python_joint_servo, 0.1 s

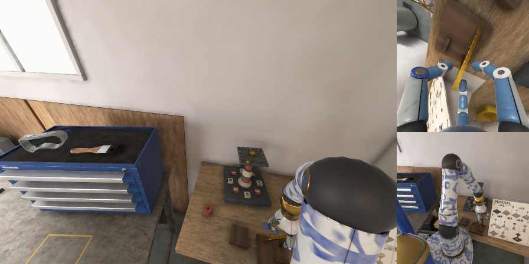R joints -6 17 -22 132 -5 34 -7, 363 -116 96, -7 -15 -99, 100 -7 -6, 43, tips 0 -30 146, 25 15 147, -25 15 147. Torso joints 575. Base. Camera 27 171 771, 82 19 -53, 23 -97 0
arm.servo_j([-0.110, 0.297, -0.385, 2.306, -0.090, 0.588, -0.117])
arm.gripper.move(0.043)
arm.move_thumb(0.000, -0.030, 0.146)
arm.move_index(0.025, 0.015, 0.147)
arm.move_middle(-0.025, 0.015, 0.147)
torso.move(0.575)
base.move(0.000, 0.000, 0.000)

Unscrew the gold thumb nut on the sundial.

arm.servo_j([-0.116, 0.269, -0.391, 2.301, -0.101, 0.619, -0.112])
arm.gripper.move(0.044)
arm.move_index(0.026, 0.015, 0.147)
